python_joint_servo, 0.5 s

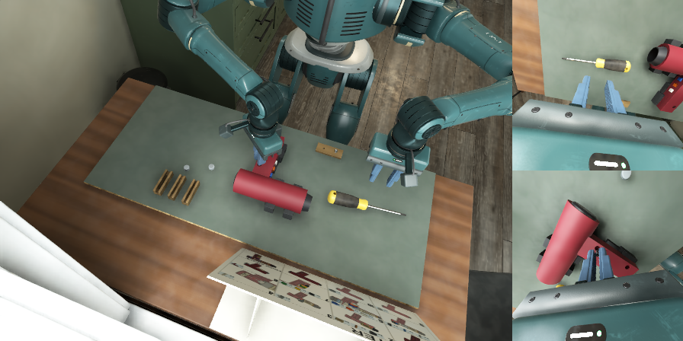R joints 99 18 -104 86 -81 80 107, 488 -48 93, 0 0 -100, -66 -75 0, 8. L joints 97 50 -90 98 -85 95 -130, 477 241 156, 0 0 -100, 2 -100 0, 28. Torso joints 345. Base. Camera 973 99 839, -51 -16 -85, -36 93 3
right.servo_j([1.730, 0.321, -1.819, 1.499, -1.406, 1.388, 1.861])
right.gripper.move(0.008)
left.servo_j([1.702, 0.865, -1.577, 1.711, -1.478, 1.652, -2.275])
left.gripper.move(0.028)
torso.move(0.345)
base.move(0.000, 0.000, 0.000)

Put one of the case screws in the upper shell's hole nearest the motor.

right.servo_j([1.713, 0.302, -1.853, 1.483, -1.413, 1.363, 1.859])
right.gripper.move(0.005)
base.move(0.000, 0.000, 0.001)
